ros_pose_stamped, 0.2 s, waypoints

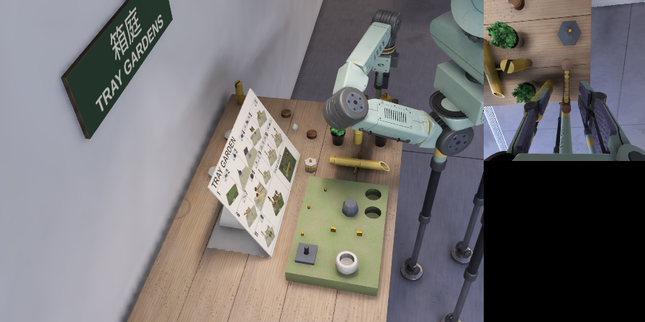R 286 -283 994, 1 1 -100, -64 -77 -1, 50. Base. Camera 1095 949 2091, -18 -70 -69, -94 33 -10
pose: {position: {x: 0.2856, y: -0.2828, z: 0.9938}, orientation: {x: -0.941, y: 0.338, z: -0.006, w: 0.005}}
gripper: {position: 0.0505}
base: {forward: 0.0000, left: 0.0000, turn_left: 0.000}

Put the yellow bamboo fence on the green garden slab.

pose: {position: {x: 0.2803, y: -0.2838, z: 0.9879}, orientation: {x: -0.941, y: 0.338, z: -0.003, w: 0.001}}
base: {forward: 0.0000, left: 0.0001, turn_left: 0.000}
